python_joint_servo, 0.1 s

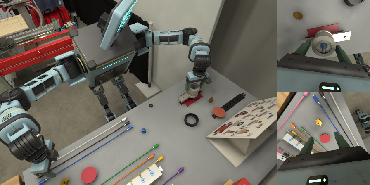R joints 148 62 -105 74 -80 103 -53, 537 -503 181, 0 0 -100, -90 44 0, 70. L joints 128 56 -88 96 95 -97 -164, 535 337 101, 1 0 -100, -41 -91 0, 82. Torso joints 357. Base. Camera 921 -314 884, -54 34 -77, 57 82 -4
right.servo_j([2.589, 1.079, -1.832, 1.286, -1.402, 1.796, -0.918])
right.gripper.move(0.070)
left.servo_j([2.231, 0.977, -1.532, 1.675, 1.653, -1.699, -2.858])
left.gripper.move(0.082)
torso.move(0.357)
base.move(0.000, 0.000, 0.000)

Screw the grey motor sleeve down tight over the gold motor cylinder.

right.servo_j([2.588, 1.080, -1.832, 1.286, -1.402, 1.794, -0.918])
left.servo_j([2.245, 0.976, -1.558, 1.675, 1.658, -1.688, -2.420])
